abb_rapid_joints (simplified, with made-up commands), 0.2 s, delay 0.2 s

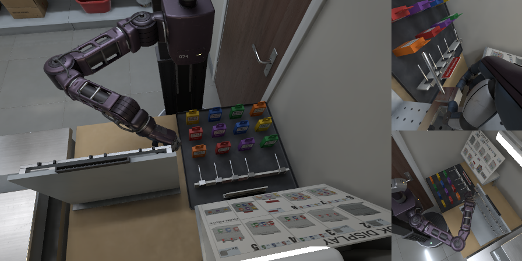R joints 92 63 -86 112 98 -50 -50, 505 -154 1089, 48 -2 -88, 4 100 0, 11, tips 14 23 91, 14 55 92, 5 38 53, -9 35 47, -18 35 43. Torso joints 707. Base. Camera 783 -149 1768, -44 13 -89, 21 98 4
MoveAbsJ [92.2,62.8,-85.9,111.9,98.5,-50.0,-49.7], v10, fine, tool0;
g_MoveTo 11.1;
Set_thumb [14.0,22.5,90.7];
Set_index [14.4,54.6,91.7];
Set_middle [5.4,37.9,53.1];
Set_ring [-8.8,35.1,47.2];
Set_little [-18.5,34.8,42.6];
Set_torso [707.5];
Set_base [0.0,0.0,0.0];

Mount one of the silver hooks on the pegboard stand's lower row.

MoveAbsJ [90.3,73.6,-84.1,100.8,115.0,-57.0,-75.7], v300, fine, tool0;
g_MoveTo 0.0;
Set_thumb [14.9,34.6,85.3];
Set_index [16.5,41.7,84.7];
Set_ring [-9.0,35.3,47.0];
Set_little [-17.9,34.9,43.3];
Set_torso [709.1];
Set_base [-0.1,0.1,0.0];
